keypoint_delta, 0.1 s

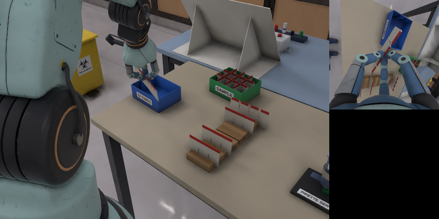R -88 475 814, 3 91 40, 85 -23 48, 0, tips 0 -9 146, 5 4 147, -6 4 146. Camera 644, -4 60 80, 100 6 0

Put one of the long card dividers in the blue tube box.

R509497555485504485492505492t500511493i485490489m514492490
